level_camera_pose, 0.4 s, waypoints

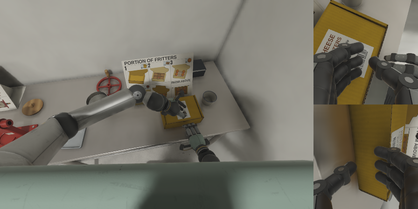R 176 738 270, -22 50 84, -11 -87 49, 27, tips 0 -23 145, 23 21 147, 0 21 147, -23 22 147. L 138 650 343, 63 75 20, 45 -14 -88, 8, tips 0 14 145, 23 -12 146, 0 -12 146, -23 -12 146. Base. Camera 1615, 0 86 51, 100 0 0
R544685318478550584489413549027t500500500i500500500m500500500r500500500 L535663336563575520545486412008t500500500i500500500m500500500r500500500 B500500500

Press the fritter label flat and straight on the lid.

R557672315472560575505423564049t500489500i500512500m500511500r500511500 L513653337561575528534507406042t500519500i500482500m500481500r500482500
